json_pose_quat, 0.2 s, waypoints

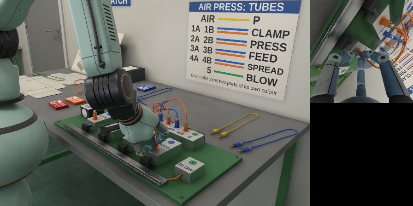R 152 -420 67, 66 4 -75, 75 3 67, 10, tips 0 -17 147, 10 3 145, -10 4 145. Base. Camera -382 -778 406, 78 52 -34, 55 -83 0
{"arm": {"position": [0.152, -0.420, 0.067], "rotation": [0.243, 0.646, 0.675, 0.261], "gripper": 0.010, "thumb": [0.000, -0.017, 0.147], "index": [0.010, 0.003, 0.145], "middle": [-0.010, 0.004, 0.145]}, "base": [0.000, 0.000, 0.000]}

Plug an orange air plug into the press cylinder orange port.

{"arm": {"position": [0.151, -0.420, 0.062], "rotation": [0.242, 0.646, 0.676, 0.260], "gripper": 0.000, "index": [-0.002, 0.000, 0.139], "middle": [0.002, -0.001, 0.138]}}
